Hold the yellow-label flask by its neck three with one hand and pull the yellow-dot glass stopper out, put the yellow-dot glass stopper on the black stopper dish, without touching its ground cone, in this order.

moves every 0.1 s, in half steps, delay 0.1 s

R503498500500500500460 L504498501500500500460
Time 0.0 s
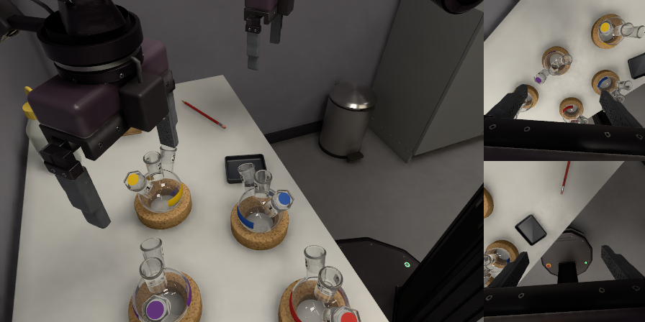C545 R511579408500600500541500591110e599547416 L472565311500600500541500591110e516448272

R504498498502500501460 L510496500502502501460
R502500494502498504460 L517492501505506504460
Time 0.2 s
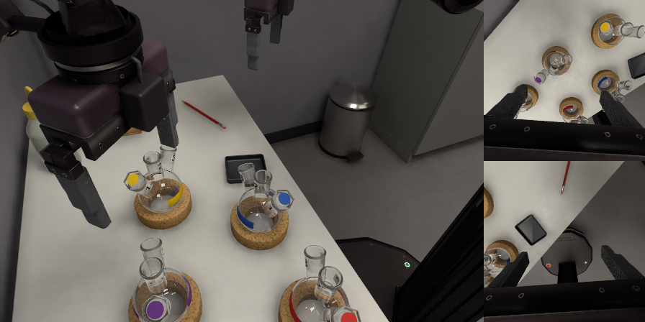C545 R511579408500600500541500591110e599547416 L472565311500600500541500591110e516448272

R501498486507496508460 L534484502509510508460
R502496478511494512460 L554478500517516511460
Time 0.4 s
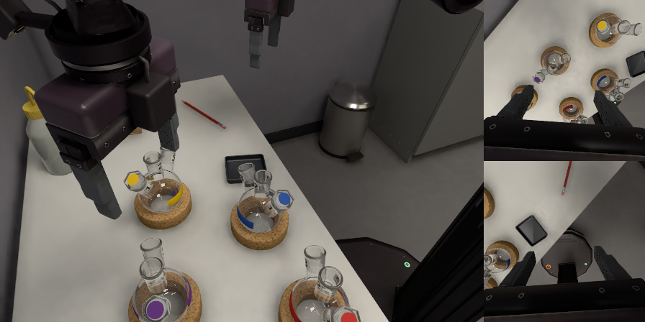C545 R511580407498600501540499592082e600547416 L474564311498600503544498590084e518448269

R502496478510494513472 L555480498517516511473e576558412
R502498481507496511500 L542486503512512507500e557568436
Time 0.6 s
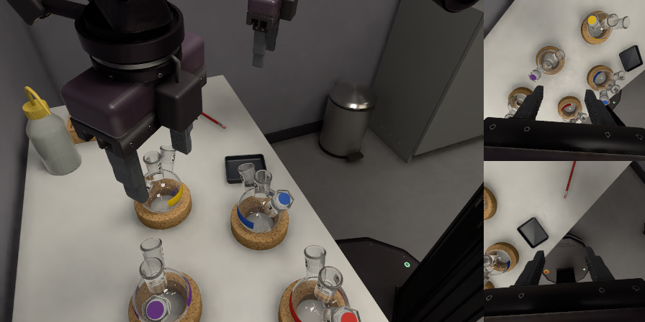C545 R511579404494600506538497593053e601547419 L480562311494599510549494587055e526451260

R500498487505496507500 L527488504509510505500e539544465
R498500493503496505500 L522490505506508505500e529518480
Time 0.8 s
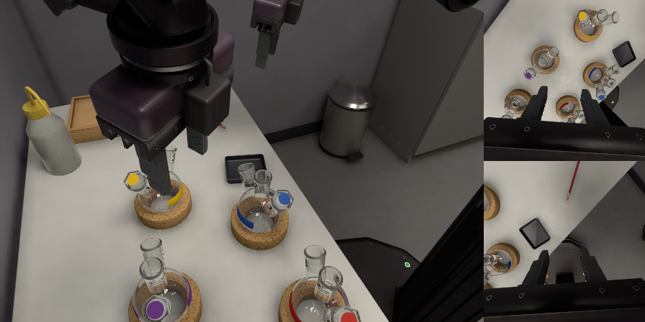C545 R511579402490599508537496593046e601547421 L483561311493599513552492585050e533459252

R498500493505498507500 L523492506506508505500e524496489
R502498491505498507500 L526490506507508503500
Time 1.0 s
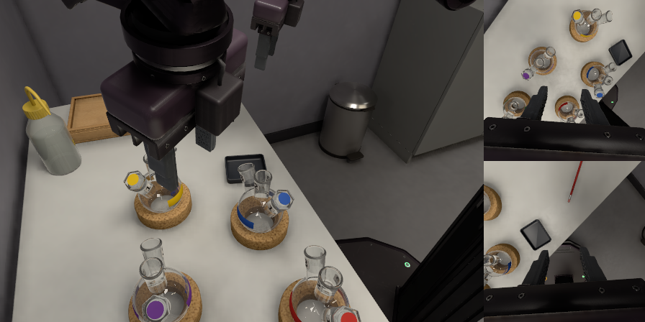C545 R511579401488599510535495593046e601547422 L486560312491598517556491582050e536461250

R503496484507496508500 L537488505509512505500
R501494473510494513500 L553484507514518511500
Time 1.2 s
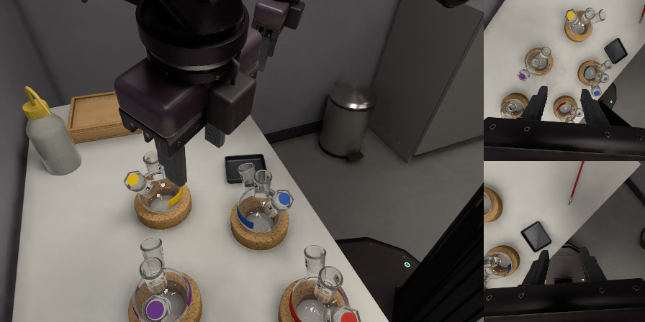C545 R510579400486598512535494594046e601547424 L487559312491598519558489581050e539457249

R501496470513492516500 L549490516511522512500
R500496474511492514500 L519508531499518507500
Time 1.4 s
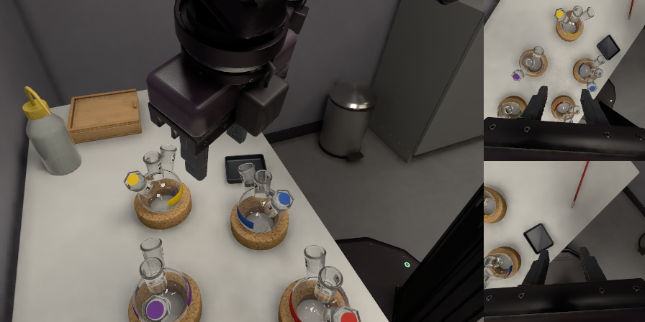C545 R510579397481597515533492594046e600546427 L493558313489596525564488576050e543448250

R496498479508494512500 L492528542489514501500
R495500481507496511500 L480534540487512500500
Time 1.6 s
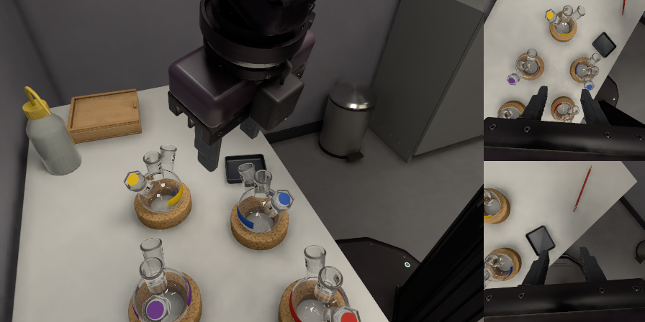C545 R511578393474595520530489595046e598545432 L495559317488596525570491570050e543449250

R498500483507496508500 L480528530489508501500
R503496487507496508500 L490520522489506501500e492680509
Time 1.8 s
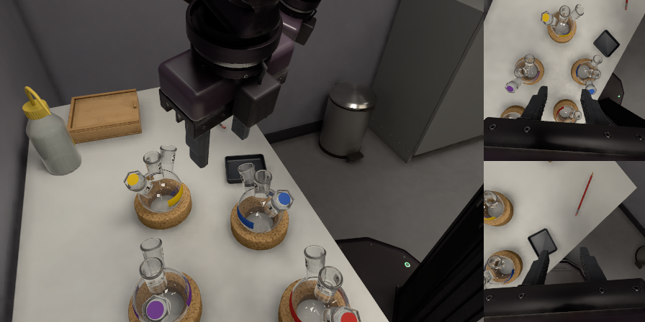C545 R509579391470593522529487595046e596544434 L492563321489597521573494568050e538464248

R506494487505496507500 L496516520489506501500
R504496488505496507500 L497514523489508501500
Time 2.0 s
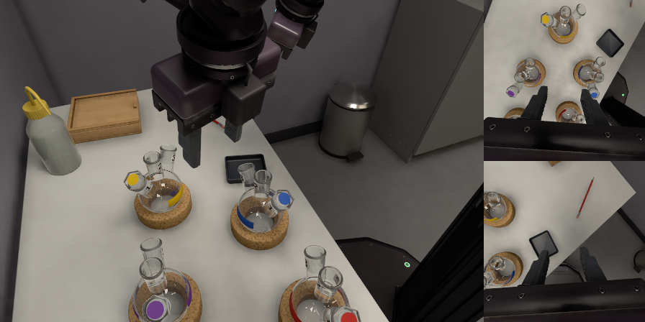C545 R509578390467591524528485595046e595543436 L491566323489598518575496566050e537483249

R502498491505498507500 L491516526489506501500e467564540
R499498492505498507500 L487520528489506501500e457526537
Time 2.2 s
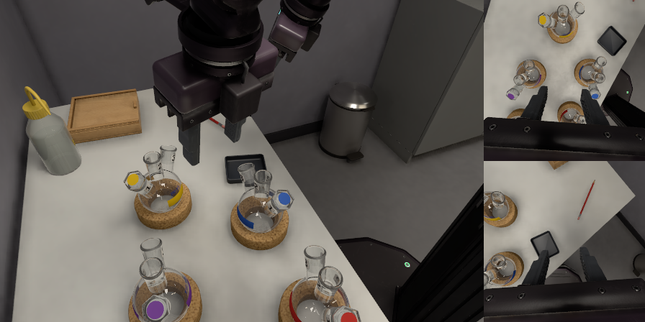C545 R510578388465590525527484595046e593542437 L490567326489598514577499564050e535495253

R499498486505496507500 L484524533487508500500e446508541
R499498482507496508500 L482528535487510500500e441502550
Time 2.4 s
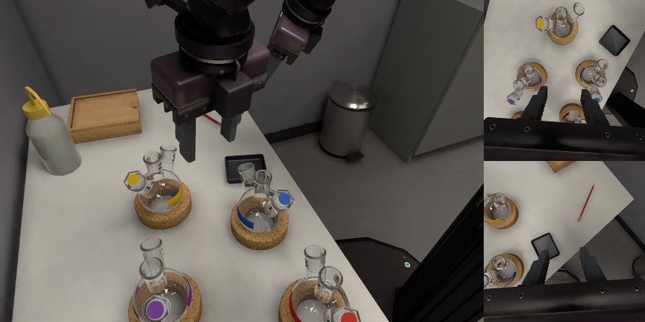C545 R509578387462589527527483595046e591541439 L488570329489599510578502562050e531498257

R502496481507496511500 L482528535486510501500e442496553
R502494478508494512500 L482532542483512502500e435494568
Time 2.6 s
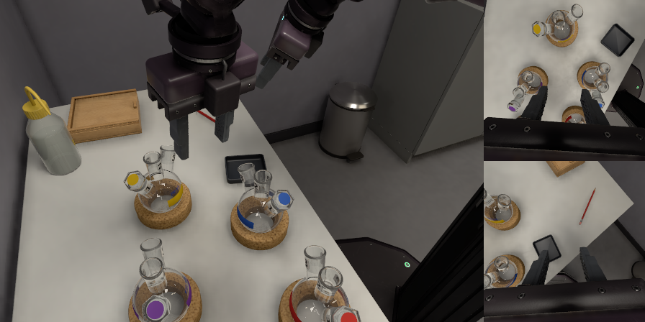C545 R509578385459587529526481595046e588539440 L486574333490599506581505559050e524499262

R501494470511492514500 L473544555477514502500e423498598
R501494464515492517500 L464554566473518501500e422502625
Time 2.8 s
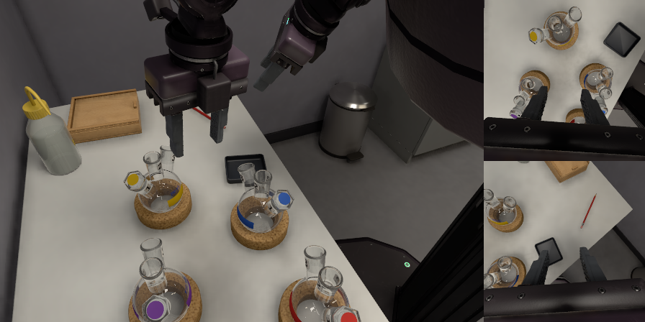C545 R509577382454583531525479595046e585537441 L483578338490599499583509554050e517498269

R498494465516492518500 L460556568470520502500e432500638
R498494465515490517500 L463554568470520502500e447498648
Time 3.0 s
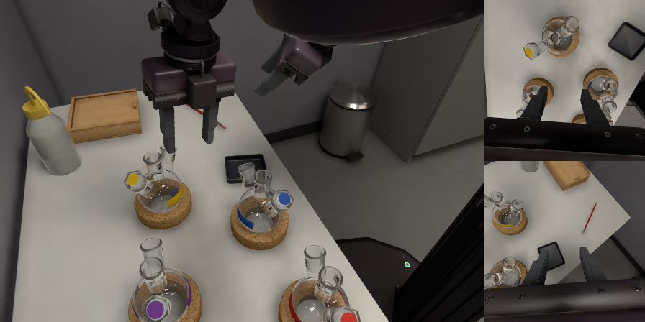C545 R508577378448578534523475594046e578533441 L478584346489599489587515547050e509498282

R500494462515490517500 L465556569470520502500e464494659
R503492461513492519500 L466554568472518503500e484494662
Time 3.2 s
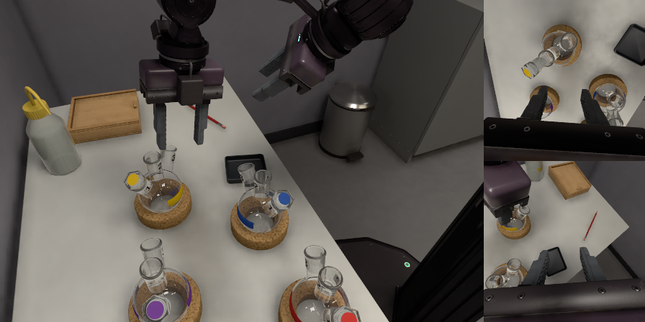C545 R508576374441572536522471593046e572529439 L474591353488597479590520538050e503498298

R503492464512492517500 L469546560476516504500e504498657
R503494471511492514500 L477538551480514502500e521506636
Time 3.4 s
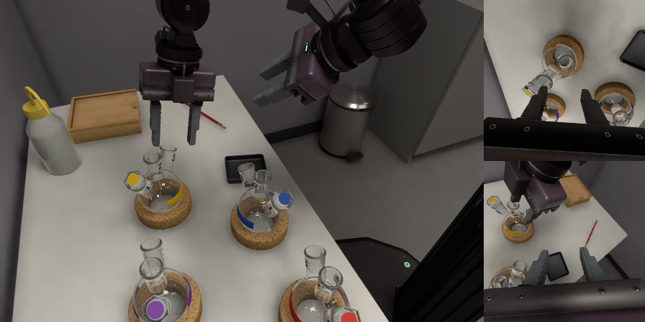C545 R508576370435566538521467592046e566526436 L469597360485594469592525530050e500497316

R502494481508494509500 L484526536487510500500e527514597
R502496488505498504500 L494514521494506501500
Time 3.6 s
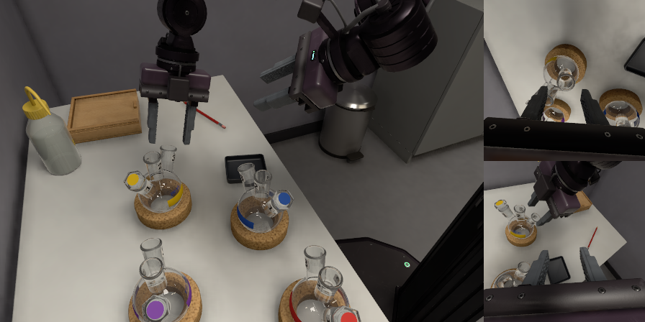C545 R507575367431561539520464591046e563523432 L466600365483592464593527523050e502497331

L501506508
hold
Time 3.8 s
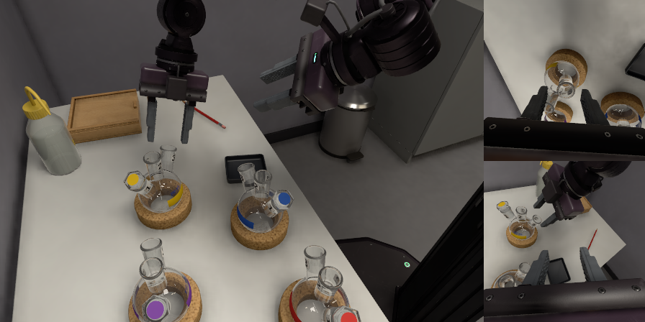C545 R507575366430560540520463591046e561522431 L465602367482591462594527521050e505499337

L504498498500500500500
hold
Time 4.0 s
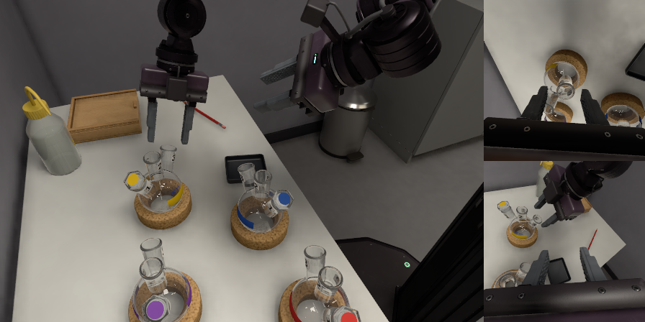C545 R507575366430560540520463591046e561522430 L465602367482591463594527521050e505499337

L504498501
hold
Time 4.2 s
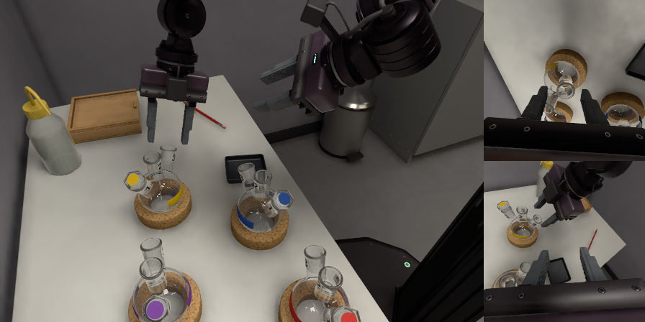C545 R507575366430560540520463591046e562522431 L465602367482591462594527521050e505499337

R504498501 L507498501
R506498502 L507496501
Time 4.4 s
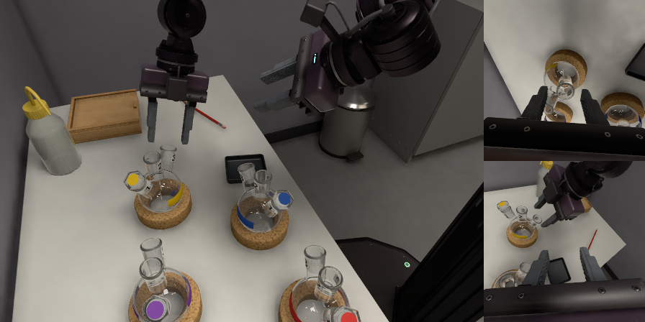C545 R507575366430560540520464591046e562522431 L466602367482591463594527521050e505499337

L506496499
hold
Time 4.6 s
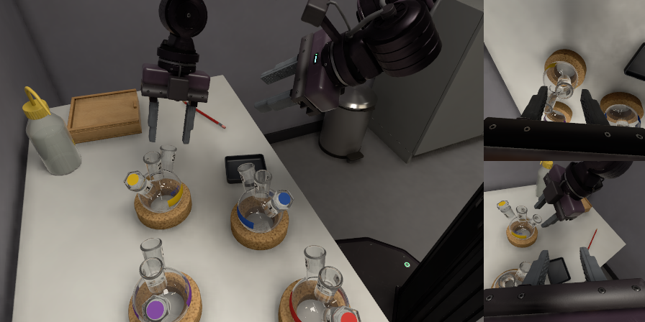C545 R508575366430560540520463591046e562522431 L466602367482591463594527521050e505499337

hold
L502508494
L502518488
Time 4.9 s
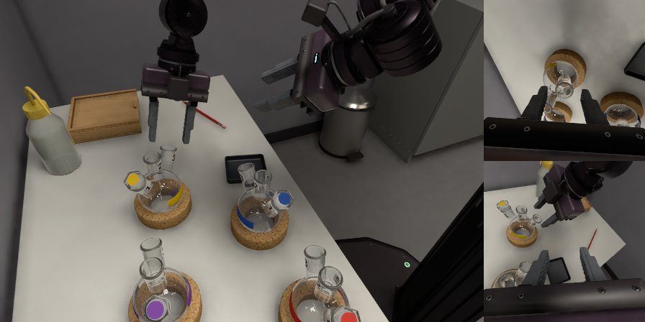C545 R508575366430560540520464591046e562522431 L466602367482591463594527521050e505499337

L498530483
L497536482
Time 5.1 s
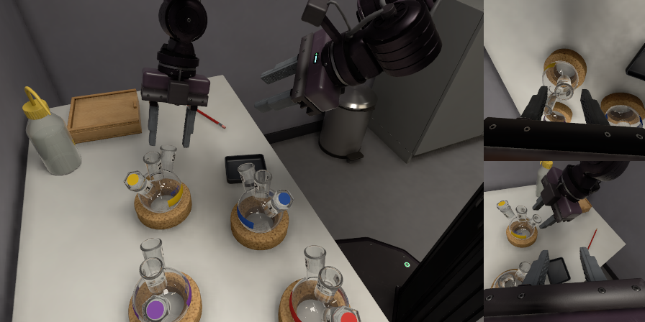C545 R508575366430560540520464591046e562522431 L466604366482591462594527521050e505500337

L499534486
L498522490499498502500
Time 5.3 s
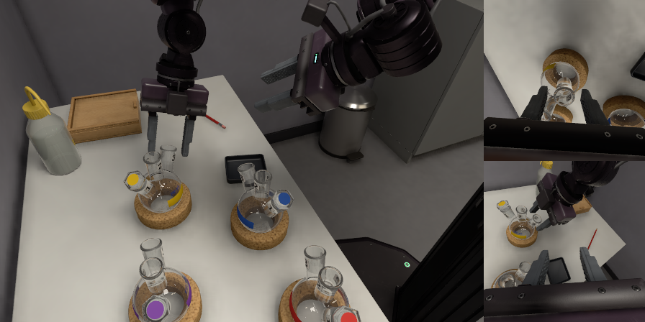C545 R508575366430560540520463591046e562522431 L465608364482591462594527521050e506502337

L501510496
L504500498500500500500
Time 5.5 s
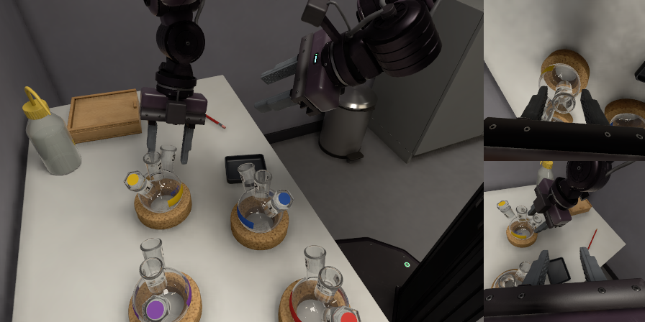C545 R508575366430560540520463591046e562522431 L464611362482591462594527522050e507504338

L504498498
R503498500
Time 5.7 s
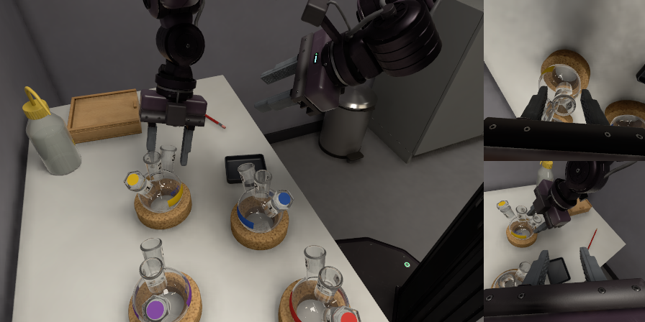C545 R508575366430560540520464591046e562522431 L464612362482591462594527522050e508505338

L504498501500500500460
L504498501500500500460
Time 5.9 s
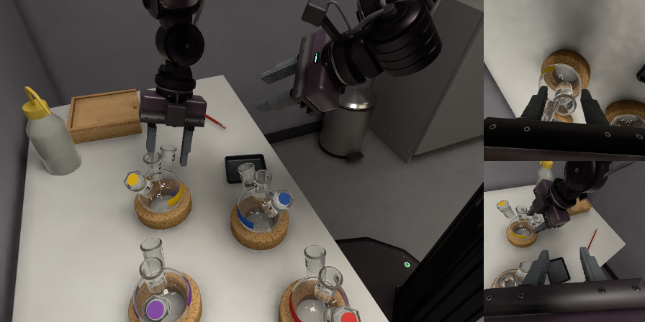C545 R508575366430560540520463591046e562522431 L464612362483591462594527522050e508505338

L504496501500500500460
hold
hold
